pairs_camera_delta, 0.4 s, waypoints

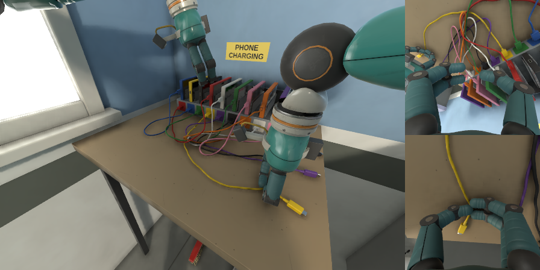R 130 111 300, 0 84 54, 39 -49 78, 0, tips 0 -8 129, 12 4 130, -12 4 130. L 8 -130 378, 30 82 49, -20 -44 87, 22, tips 0 20 129, 12 -19 131, -12 -19 131. Base. Head 29 32. Camera 252, 0 -85 -53

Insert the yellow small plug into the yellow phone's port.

R: position x=+1 y=-2 z=-1 rotation rx=-0.1 ry=+0.1 rz=+0.0 thumb thumb_x=+0 thumb_y=+9 thumb_z=-6 index index_x=+0 index_y=-7 index_z=-4 middle middle_x=+0 middle_y=-7 middle_z=-4 | L: position x=+0 y=+0 z=+1 grip=+1 thumb thumb_x=+0 thumb_y=+0 thumb_z=+0 index index_x=+0 index_y=+0 index_z=+0 middle middle_x=+0 middle_y=+0 middle_z=+0 | base forward=+0 left=+0 turn_left=+0.0
